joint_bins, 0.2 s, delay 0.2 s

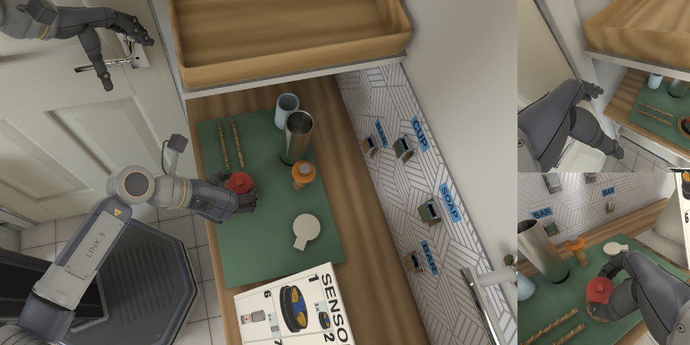R joints -57 4 13 81 -53 -64 134, 482 -12 63, 58 36 -73, 52 -85 -1, 45, tips 15 14 124, 24 73 125, 6 74 125, -10 42 56, -22 41 51. L joints 11 -18 1 143 2 -82 37, 354 226 242, 27 -34 -90, -77 -63 1, 96, tips 15 12 123, 21 -106 124, 4 -106 125, -13 -107 122, -28 -104 102. Torso joints 740. Base. Camera 410 -261 786, 15 34 -93, 93 -36 2

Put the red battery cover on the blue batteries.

128 128 128 128 128 128 128 80 128 128 128 128 128 128 128 128 128 128 128 128 128 128 128 128 128 128 128 128 128 128 255 128 128 128 128 128 128 128 128 128 128 128 128 128 128 128 128 128 128 128
